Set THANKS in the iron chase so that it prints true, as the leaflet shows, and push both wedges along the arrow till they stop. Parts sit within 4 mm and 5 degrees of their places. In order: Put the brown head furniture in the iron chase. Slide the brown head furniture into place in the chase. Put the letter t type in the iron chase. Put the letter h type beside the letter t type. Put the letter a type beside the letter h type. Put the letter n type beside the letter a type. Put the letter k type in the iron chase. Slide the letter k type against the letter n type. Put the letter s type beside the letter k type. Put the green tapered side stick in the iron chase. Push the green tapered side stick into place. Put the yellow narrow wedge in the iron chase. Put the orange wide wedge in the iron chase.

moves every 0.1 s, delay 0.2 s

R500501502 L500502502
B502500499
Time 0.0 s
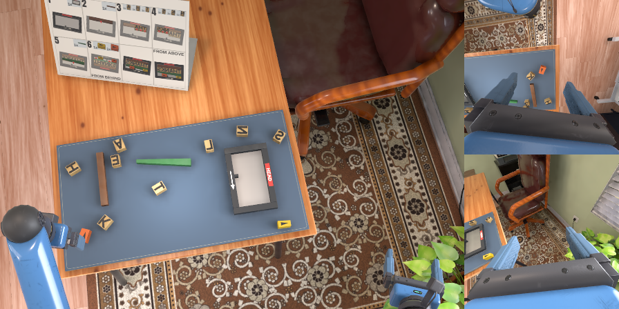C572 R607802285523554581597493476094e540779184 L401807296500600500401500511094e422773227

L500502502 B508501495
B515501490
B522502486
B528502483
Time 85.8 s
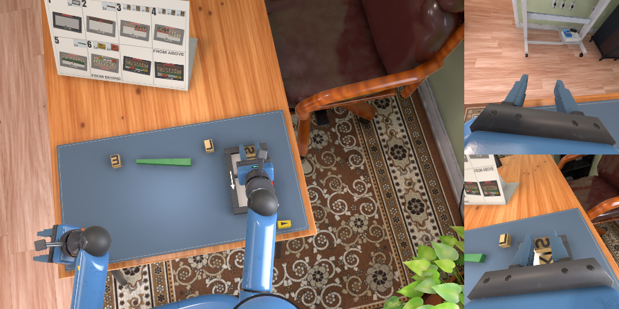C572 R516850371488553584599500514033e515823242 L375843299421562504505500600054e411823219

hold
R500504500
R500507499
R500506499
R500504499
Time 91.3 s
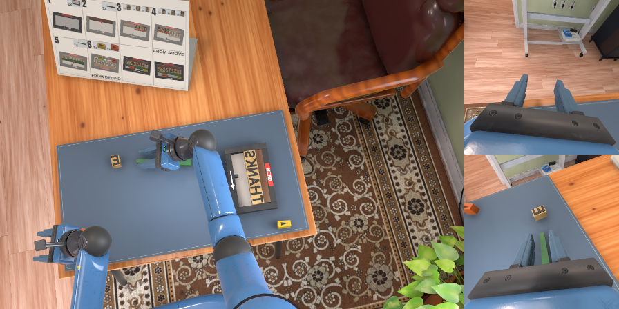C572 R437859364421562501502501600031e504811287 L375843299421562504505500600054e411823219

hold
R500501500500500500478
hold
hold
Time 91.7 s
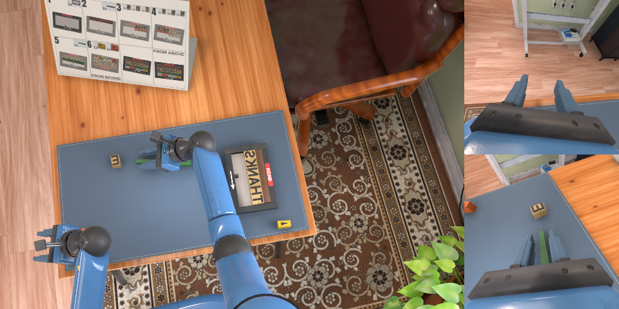C572 R437860364421562502502500600031e503811287 L375843299421562504505500600054e411823219

hold
hold
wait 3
R500497500
R501491500
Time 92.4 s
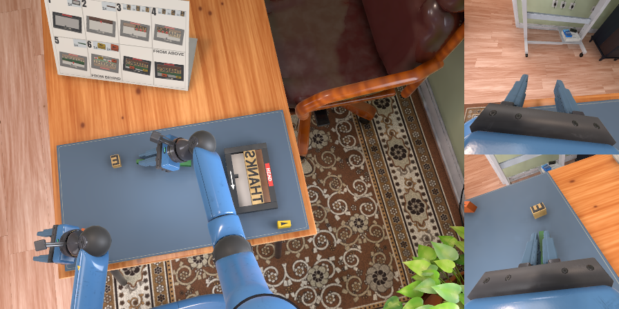C572 R437860364421562501502500600011e503811287 L375843299421562504505500600054e411823219

R504483500500502500500
R510477501500506500500
R526478502500514500500
R543483502500523500500
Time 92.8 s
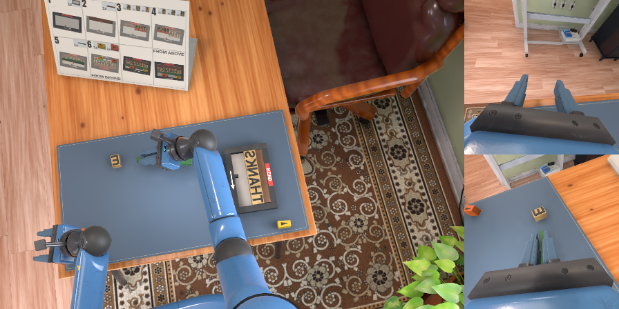C572 R438856364422562502504501600011e504812286 L375843299421562504505500600054e411823219

R553488502500529501500
R556492503501532501500
R557496503500532500500
R558498503500533500500
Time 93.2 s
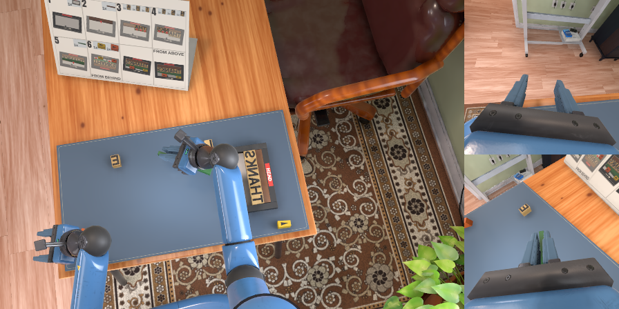C572 R458847365428562531540500592011e511819271 L375843299421562504505500600054e411823219

R559500503500534500500
R560502502500534500500
R559505501500533500500
R554507500501530499500
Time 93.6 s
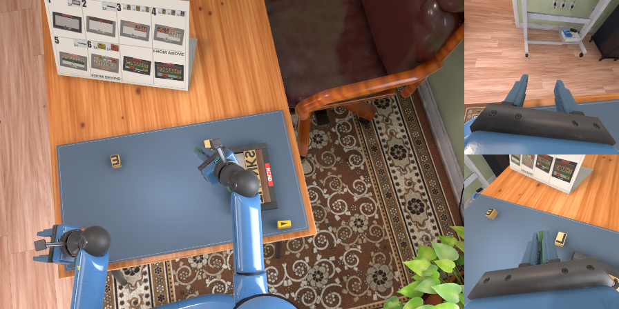C572 R484846366452562562579501561011e515823252 L375843299421562504505500600054e411823219

R543508500501524499500
R531509500500518500500
R519508500500511500500
R509507500500505499500
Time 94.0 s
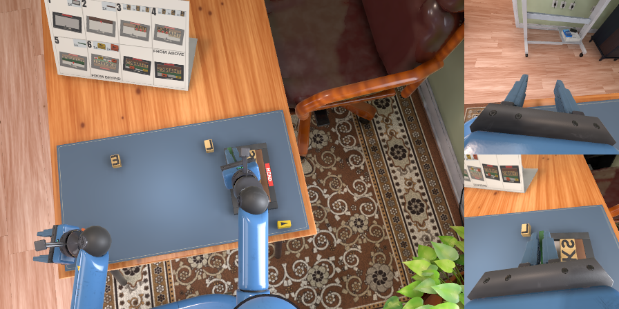C572 R503848366477561576596500529011e515823242 L375843299421562504505500600054e411823219

R503506500500502499500
R500506500
hold
hold
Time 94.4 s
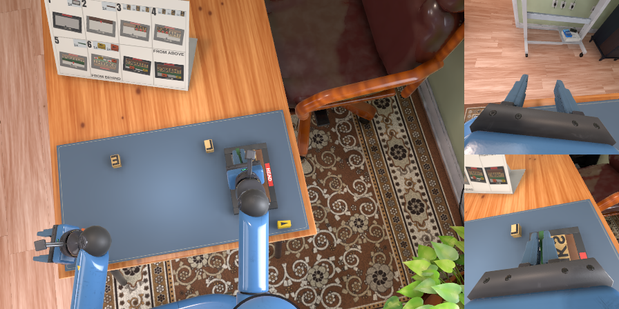C572 R508850366486561578598500518011e515823241 L375843299421562504505500600054e411823219

hold
R501502500502500500500
R501504500503500501500
R500506500503500501500
R500507500
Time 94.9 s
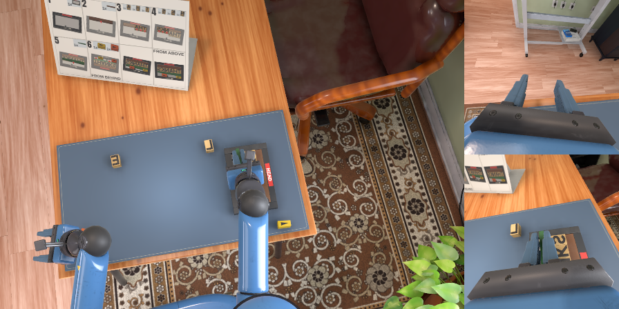C572 R508851366486561578598500518011e515823240 L375843299421562504505500600054e411823219

R500507499
R500506499
R500504498
R500503497
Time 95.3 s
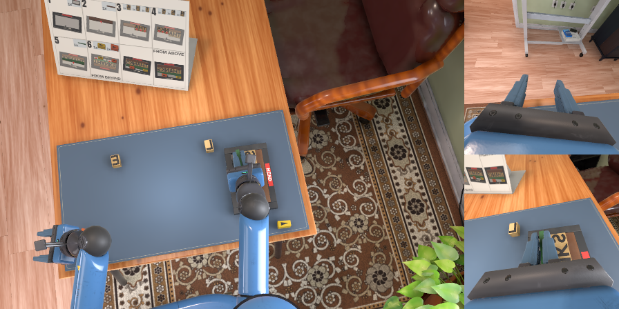C572 R508853366485558580598500518011e515823239 L375843299421562504505500600054e411823219

R500505498499500500500
R500507500498500500500
R500509500498500500500
R500510501498500499500
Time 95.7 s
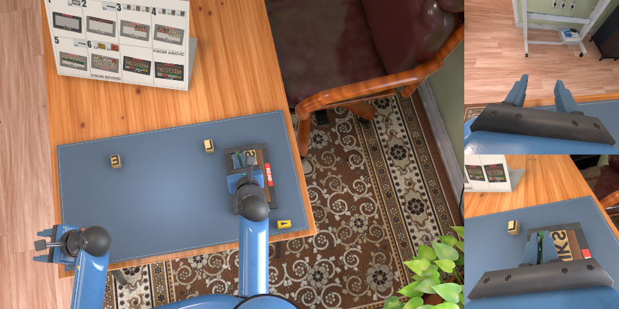C572 R508855365485559580598500518011e515823238 L375843299421562504505500600054e411823219

R500508501
R500505500
hold
hold
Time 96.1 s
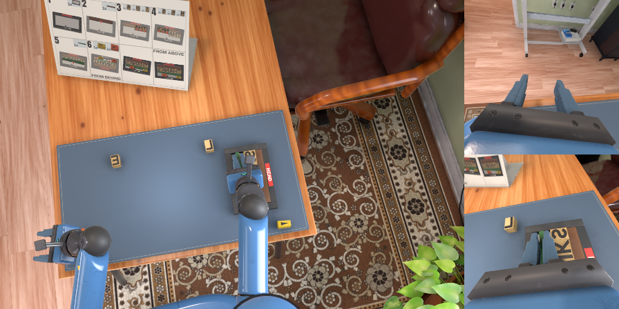C572 R508858365486561578598500518011e515823240 L375843299421562504505500600054e411823219

R500502500499500500505
hold
hold
hold
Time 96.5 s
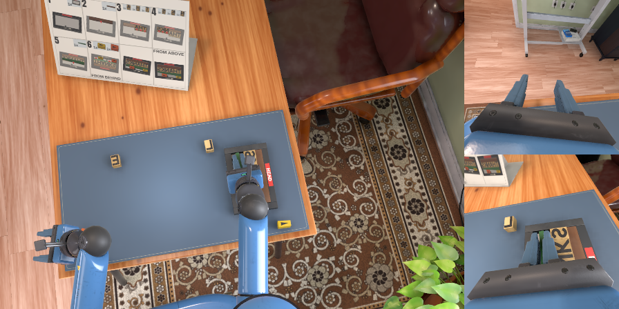C572 R508859365486561578598500518011e515823240 L375843299421562504505500600054e411823219

R501501500
R501498500500500502500
R499495499500500505500
R493495495499500508500
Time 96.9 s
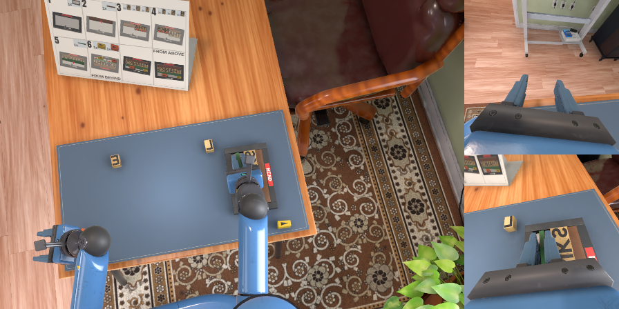C572 R508859365486562577598500518016e515823240 L375843299421562504505500600054e410823219

R486497490498500511500
R487498488498500512500
R491500490498500511500
R496504494499500507500
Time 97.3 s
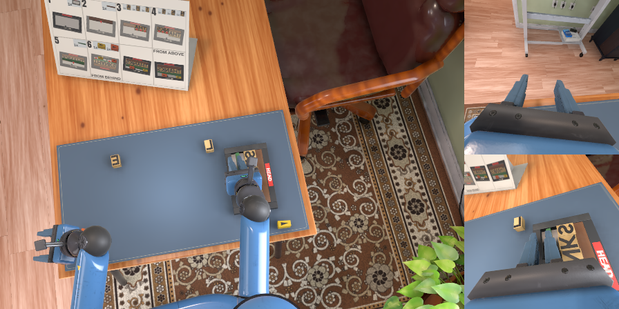C572 R504857362477560576597514518016e515823238 L375843299421562504505500600054e411823219

R499506498
R501506500
R503504501
R506502501
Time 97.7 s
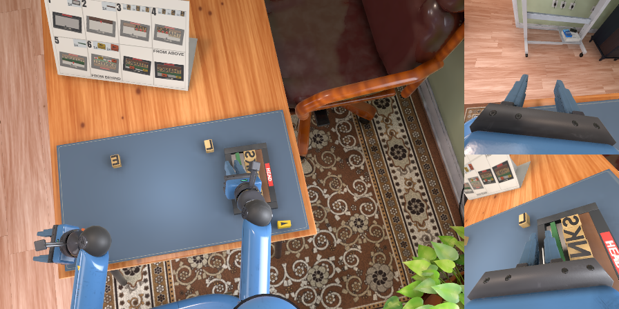C572 R503858360472559576596523518016e515823236 L375843299421562504505500600054e411823219

R508501501
R508501501
R506501501
R501501500
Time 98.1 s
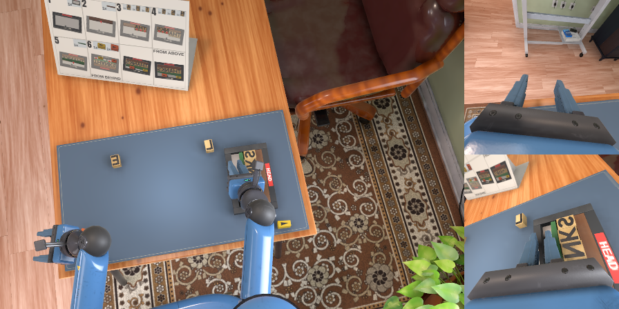C572 R506858360472559576596522518016e515823236 L375843299421562504505500600054e411823219

R497501500
R497501500
hold
hold
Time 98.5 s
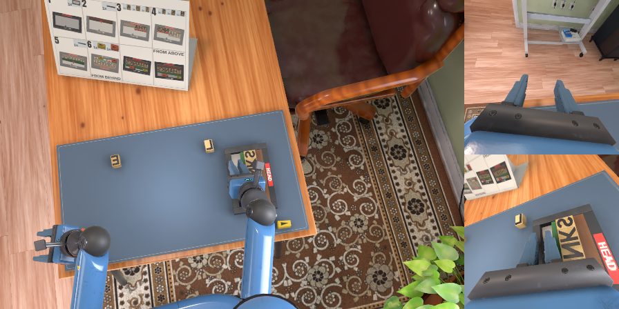C572 R506858360472559576596523518016e515823236 L375843299421562504505500600054e410823219

hold
R500497500
R500492500
R500487500501500498500
R501484500502500495500
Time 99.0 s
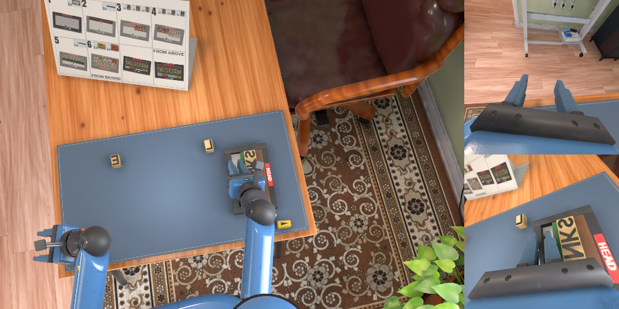C572 R505857360472559576596522518016e515823236 L375843299421562504505500600054e411823219

R502485500503500491500
R502488501505500488500
R501491501505501489500
R501494501503501492500
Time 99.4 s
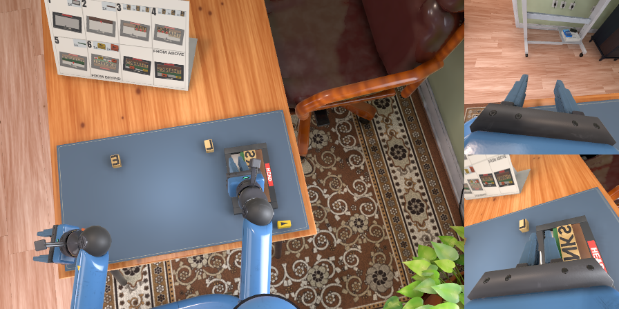C572 R506850360478559578598512518016e515823235 L375843299421562504505500600054e411823219

R501496500501500495500
R501497500501500498500
R500498500
hold
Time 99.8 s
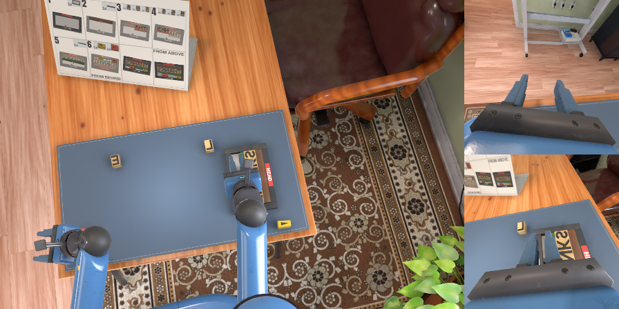C572 R506847361485558580598500518016e515823234 L375843299421562504505500600054e411823219

hold
hold
B499500496
B497500484
B493501467
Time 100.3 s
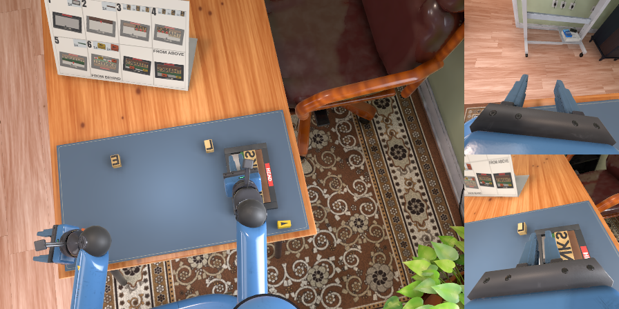C572 R506846361485557581598500518016e515823234 L375843299421562504505500600054e411823219

B490502452
B488503442
B488503437
R500501500 B487503436
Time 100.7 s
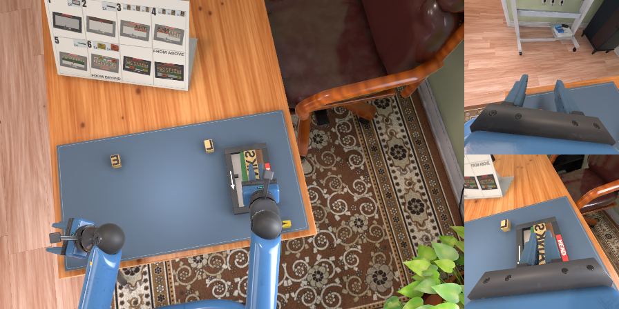C572 R520847354493558581600500509016e518823227 L384843305422562511514500599054e412823221

B488503441
B491503453
B494502467
B497500484
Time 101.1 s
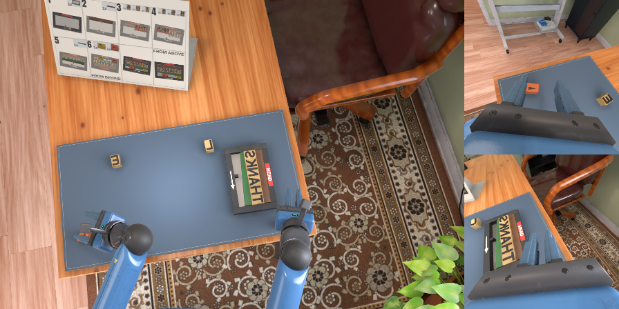C572 R548846334510557581599500488016e519823211 L405843313426562527534500594054e414823226

hold
hold
hold
hold
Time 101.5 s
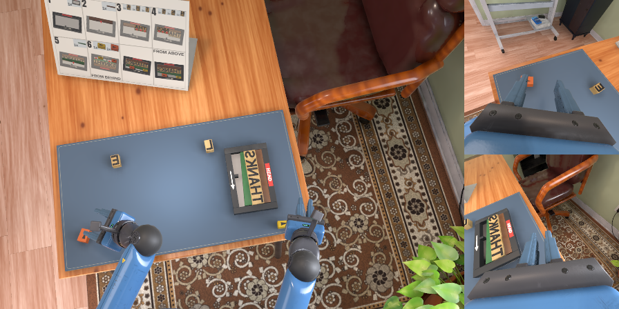C572 R554846329513557581599500484016e519823206 L409843315427562530538500592054e416823227

L500501499
hold
hold
hold
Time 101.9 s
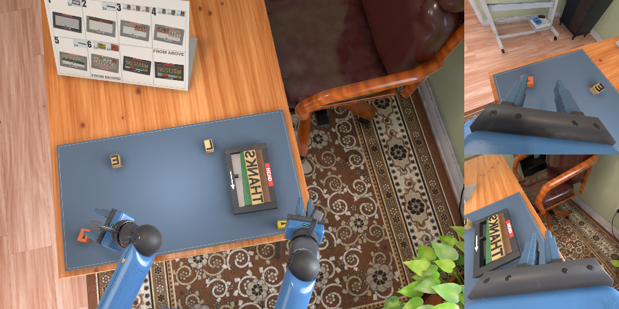C572 R554846329513557581599500484016e519823207 L409843315427562530538499592054e416823227

R497497497500498500500 L496498498500499500500
R492494494499496500513 L491495496500497500500
R486495490498492500500 L482495493500494500500
R482498487498489500525 L476497490500491500500
R480505484498488500500 L478501490500492500500
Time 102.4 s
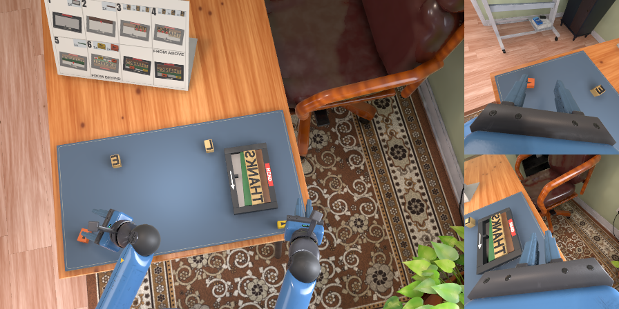C572 R553845328511558581599500486016e519823206 L408842314427562530537500593054e415823227

R479511483498488500528 L483504493500494501500
R483514487498490500500 L490504496500496501500
R489515492499493500500 L496504498
R494512496499496500500 L499505500
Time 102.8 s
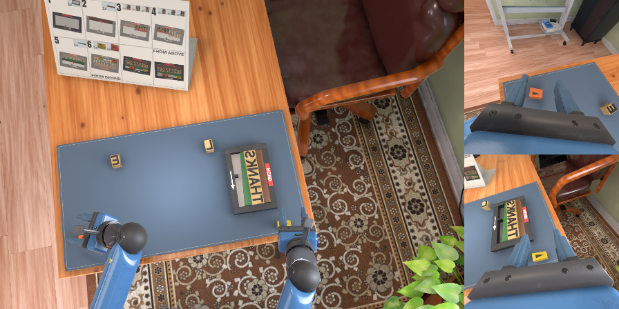C572 R543846321497561580600500504054e517822200 L398842310424562520526500597054e415823225

R498508498 L500505500
R500506499 L500504500
R500506499
hold
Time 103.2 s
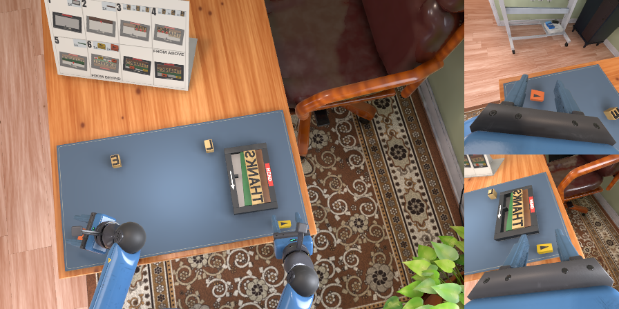C572 R540851319492562578599500511054e516822199 L397843310423561519524500597054e414823225

hold
hold
R500507501500499500500
R500512500
R500515500
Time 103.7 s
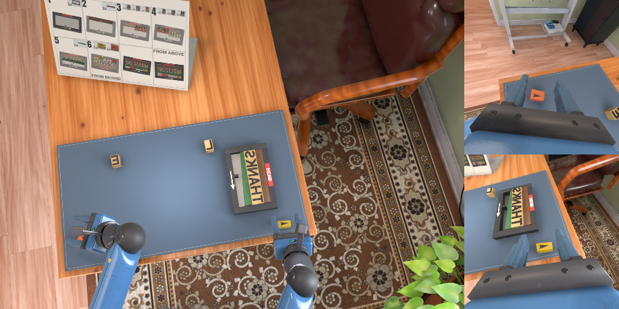C572 R540852319492562578599500511054e516822198 L397843310423561519524500597054e414823225

R500515500
R500511500501499500500
R500506499
hold
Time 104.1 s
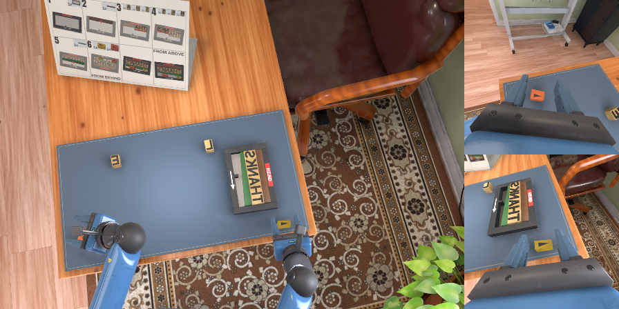C572 R540858319491562578599500512054e516822199 L397843310423561519524500597054e414823225

hold
R500501500500500500477
hold
hold
hold
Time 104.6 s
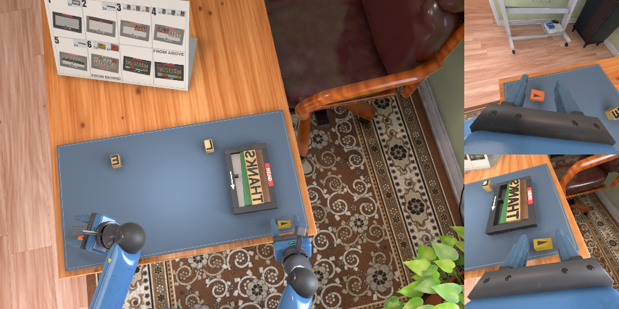C572 R540859318490561578599500513054e516822198 L397843310423561519524500597054e414823225

hold
hold
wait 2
R500497500
R500491501
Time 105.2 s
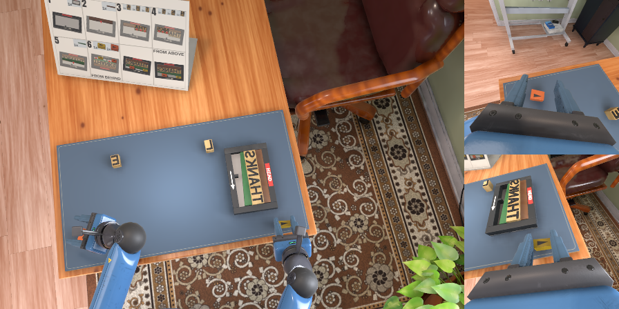C572 R540859319490561578599500513035e516822198 L397843310423561519524500597054e414823225

R500482503501499498500
R501475506502497494500
R500476511503490486500
R498481515502484477500
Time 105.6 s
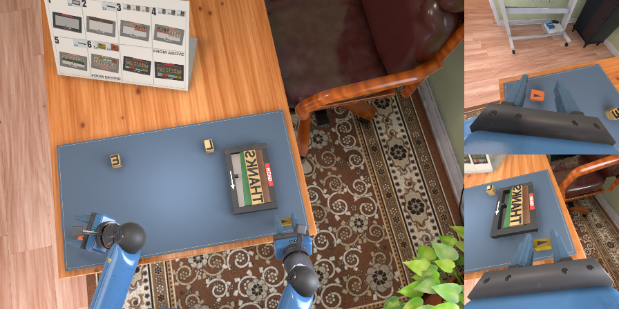C572 R540854319490561579599499513035e516822199 L397843310423561519524500597054e414823225

R497487516501482474500 L500501500
R497493516500481474500
R497497515499480473500
R497499514498480473500
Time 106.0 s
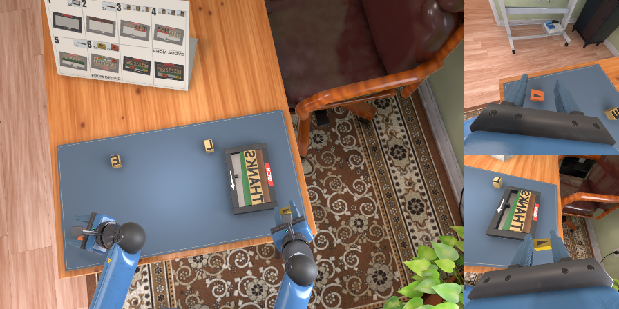C572 R539845326493562578587465536035e519823204 L397843310423561519524500597054e414823225

R496500513498481474500
R496500513497481475500
R496501512496480474500
R496503512496480474500
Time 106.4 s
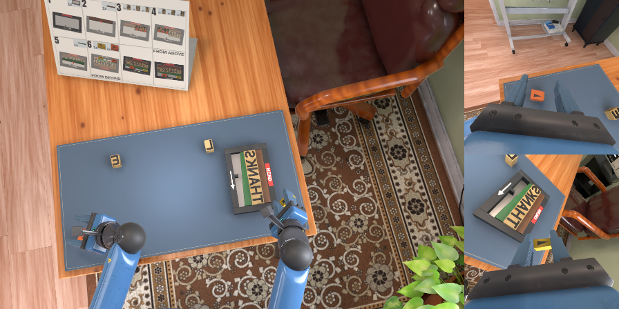C572 R538844331495566575557440556035e521823211 L397843310423561519524500597054e414823225

R496503512496480475500
R496503511495479475500
R495504510494479475500
R495505510493480476500
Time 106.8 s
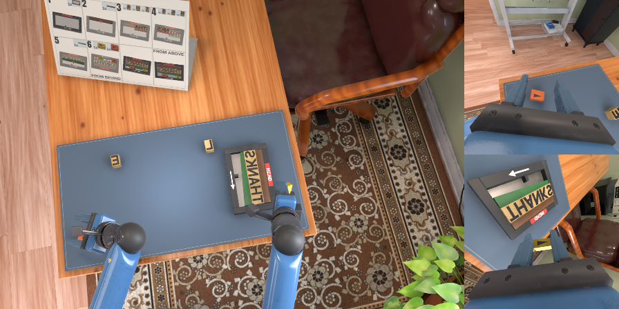C572 R536844337501572569504431572035e523823219 L397843310423561519524500597054e414823225

R495504510493479476500
R494504509493478476500
R494504508492479477500
R494504508491479477500
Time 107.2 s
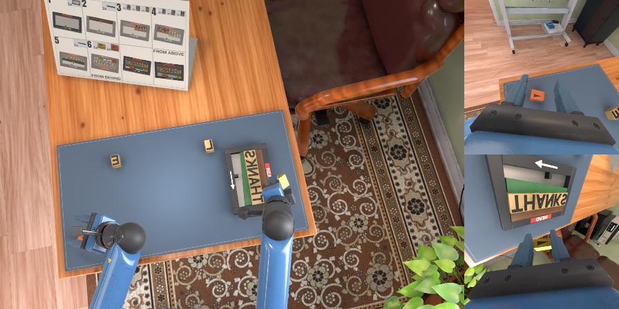C572 R534846342507577563456446572035e523823227 L397843310423561519524500597054e414823225

R494504508491478477500
R494504507490478478500
R494504507489478478500
R494504506489478478500
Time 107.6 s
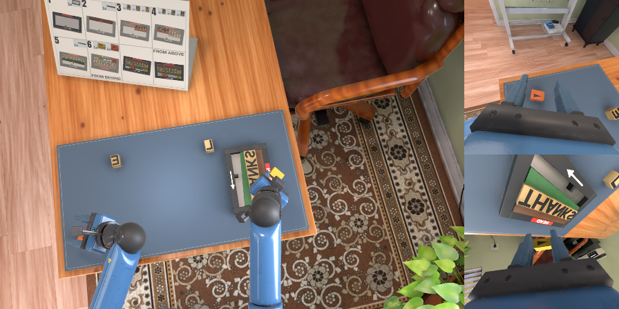C572 R531847346516581556420477556035e522821234 L397843310423561519524500597054e414823225

R493504505488478479500
R493503505487478480500
R493502504487478480500
R492502503487478480500
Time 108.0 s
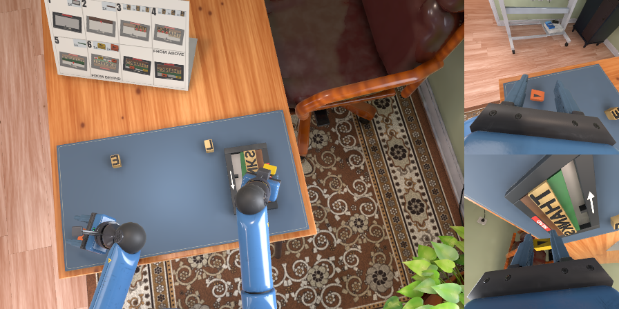C572 R529849348525584549405510530035e520819242 L397843310423561519524500597054e414823225

R491502503486478480500
R492502503484479481500
R492501502484479481500
R491501501483479481500
